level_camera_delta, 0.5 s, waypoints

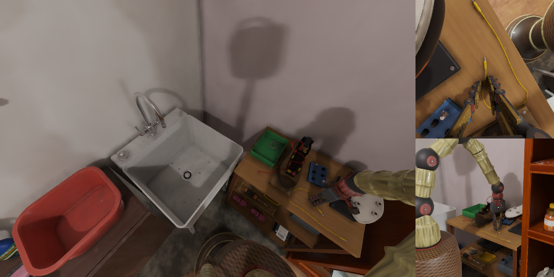R 562 819 192, -1 100 0, -95 -1 -32, 18. Base. Head 39 54. Camera 842, 0 81 59, 100 0 0

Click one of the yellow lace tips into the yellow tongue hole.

R501506501500500500491 B499500500 E500500
